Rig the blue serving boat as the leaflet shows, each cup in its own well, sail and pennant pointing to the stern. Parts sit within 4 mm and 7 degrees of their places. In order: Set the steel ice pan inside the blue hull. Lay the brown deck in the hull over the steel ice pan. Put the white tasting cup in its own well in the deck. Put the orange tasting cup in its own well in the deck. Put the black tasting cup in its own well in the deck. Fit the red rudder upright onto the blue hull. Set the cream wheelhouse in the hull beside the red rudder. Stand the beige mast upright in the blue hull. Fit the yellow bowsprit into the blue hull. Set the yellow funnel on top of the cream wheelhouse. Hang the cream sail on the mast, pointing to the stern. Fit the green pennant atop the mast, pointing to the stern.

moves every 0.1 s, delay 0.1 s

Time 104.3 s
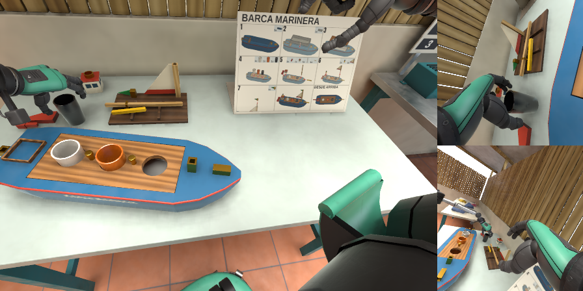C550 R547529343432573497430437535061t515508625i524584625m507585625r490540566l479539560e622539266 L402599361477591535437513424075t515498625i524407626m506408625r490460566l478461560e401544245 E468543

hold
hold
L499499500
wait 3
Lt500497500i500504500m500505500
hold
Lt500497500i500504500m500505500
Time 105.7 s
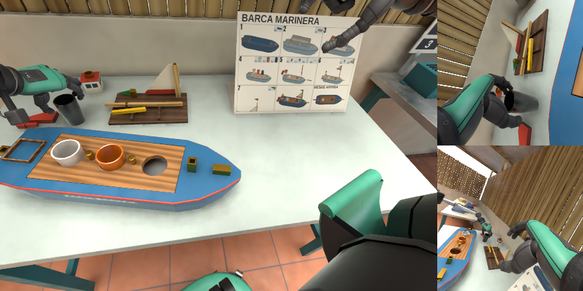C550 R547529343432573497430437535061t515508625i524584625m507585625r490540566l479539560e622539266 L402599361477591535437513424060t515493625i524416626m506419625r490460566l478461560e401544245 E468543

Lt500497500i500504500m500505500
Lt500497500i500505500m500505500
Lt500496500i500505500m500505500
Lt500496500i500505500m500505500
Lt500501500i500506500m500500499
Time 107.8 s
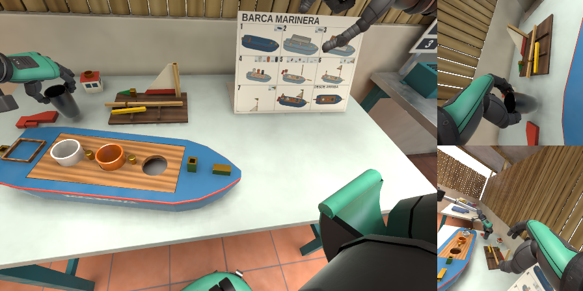C550 R547529343432573497430437535061t515508625i524584625m507585625r490540566l479539560e622539266 L402592361477591534437513424045t516487624i523427625m506427625r490460557l479460552e400539245 E468543

hold
L506491496500501500500r499499499l500499499
L512482492500503500500
L519471487500504500500
L525465482499505500500
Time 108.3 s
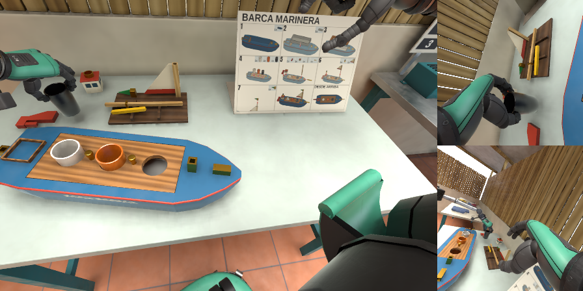C550 R547529343432573497430437535061t515508625i524584625m507585625r490540566l479539560e622539266 L405587359478591535435513425045t515487624i523427625m506427625r490458556l478459551e397536242 E468543

L529459480499507501500
L531458479499507501500e491476485
L534461477499507501500e493476487
L537466474499508501500e494480487
L541474471499509500500e494485486
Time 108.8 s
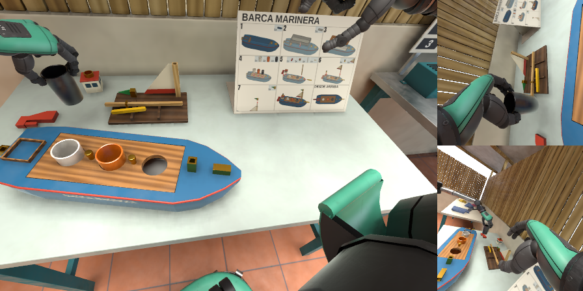C550 R547529343432573497430437535061t515508625i524584625m507585625r490540566l479539560e622539266 L419569349480591537428511432045t515487624i523427625m506427625r490458556l478459551e393527236 E468543

L543482469498508500500
L545491469498508501500
L547496469499508501500
L546502468499509501500e498494494
L546505468499509500500e499494496
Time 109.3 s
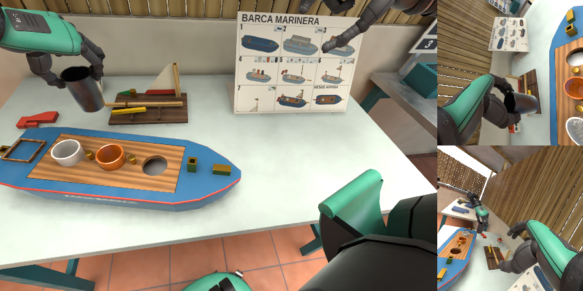C550 R547529343432573497430437535061t515508625i524584625m507585625r490540566l479539560e622539266 L441561334484591538418509443045t515487624i523427625m506427625r490458556l478459551e390521230 E468543

L546509468498508500500e501495500
L545513469499508501500e502498503
L543516471499509501500e503500506
L540518473499508501500e504501508
L530517479499506500500
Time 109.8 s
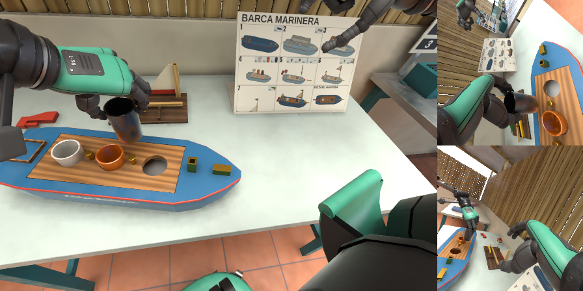C550 R547529343432573497430437535061t515508625i524584625m507585625r490540566l479539560e622539266 L465566318488591539411507456045t515487624i523427625m506427625r490458556l478459551e391519230 E468543

L520516486499504500500
L510517493
L504515497500501500500
L500510499
hold
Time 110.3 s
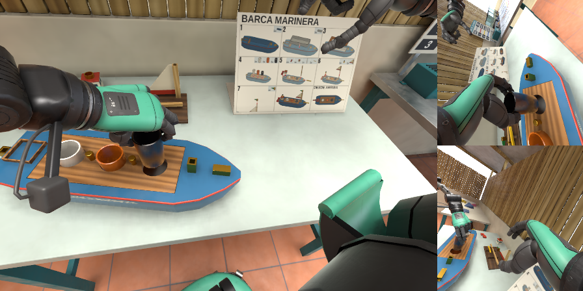C550 R547530343432573497430437535061t515508625i524584625m507585625r490540566l479539560e622539266 L474575312490592539408506461045t515487624i523427625m506427625r490458556l478459551e392522233 E468543

hold
L500499500
hold
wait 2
L500502499
L499505499500500499500
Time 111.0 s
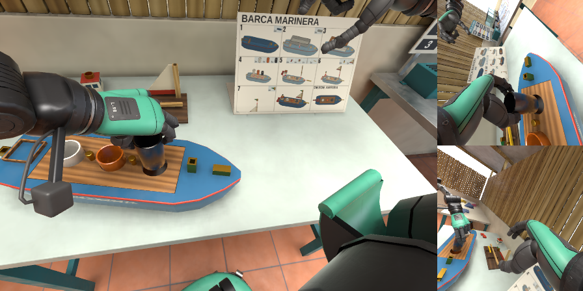C550 R547530343432573497430437535061t515508625i524584625m507585625r490540566l479539560e622539266 L474576312490592539408506461045t515487624i523427625m506427625r490458556l478459551e392523233 E468543

L499506499
L499506500
L500507500
L500509500
L500513500
